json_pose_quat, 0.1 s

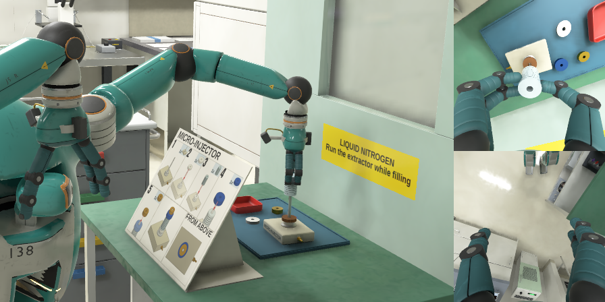R 354 -114 326, 0 0 -100, 0 100 0, 126, tips 0 -75 146, 12 74 147, -12 74 147. L 284 679 150, 0 0 -100, -58 81 0, 23, tips 0 22 129, 12 -19 131, -12 -17 131. Base. Camera 1189 -831 696, -57 78 -26, 80 60 3
{"right": {"position": [0.354, -0.114, 0.326], "rotation": [0.002, -0.001, 1.000, 0.000], "gripper": 0.126, "thumb": [0.000, -0.075, 0.146], "index": [0.012, 0.074, 0.147], "middle": [-0.012, 0.074, 0.147]}, "left": {"position": [0.284, 0.679, 0.150], "rotation": [0.002, 0.305, -0.952, -0.001], "gripper": 0.023, "thumb": [0.000, 0.022, 0.129], "index": [0.012, -0.019, 0.131], "middle": [-0.012, -0.017, 0.131]}, "base": [0.000, 0.000, 0.000]}

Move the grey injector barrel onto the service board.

{"left": {"position": [0.277, 0.675, 0.176], "rotation": [0.004, 0.306, -0.952, -0.001], "gripper": 0.008, "thumb": [0.000, 0.018, 0.127], "index": [0.012, -0.014, 0.129], "middle": [-0.012, -0.013, 0.129]}}
